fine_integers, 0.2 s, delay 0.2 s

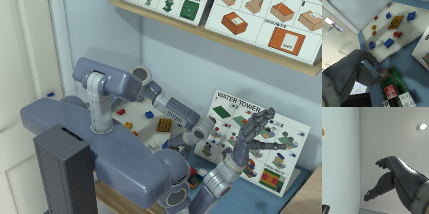R 294 -416 530, 53 -74 42, -13 41 90, 96, tips 15 -12 123, 21 106 124, 4 106 125, -13 107 122, -28 104 102. L 436 13 90, 0 0 -100, -1 -100 0, 37, tips 15 -21 124, 24 -72 126, 7 -73 125, -10 -40 66, -22 -39 59. Base. Camera -584 -744 1229, 62 53 -58, 65 -76 1
29354,-41583,52955,10732,4222,4364,9600,1495,-1206,12306,2111,10567,12423,395,10635,12531,-1255,10671,12162,-2815,10438,10222,43610,1274,9011,-31388,212,-35,3700,1482,-2065,12438,2375,-7249,12584,660,-7282,12546,-1023,-3983,6611,-2164,-3879,5945,0,0,0

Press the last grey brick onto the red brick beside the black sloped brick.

29368,-41578,52946,10724,4226,4360,9600,1492,-1200,12307,2112,10562,12425,393,10631,12533,-1256,10666,12164,-2815,10434,10224,43630,1259,9358,-31384,223,-30,3681,1727,-2173,12438,2377,-7445,12585,658,-7362,12545,-1034,-4014,6554,-2138,-3878,5952,4,-11,1
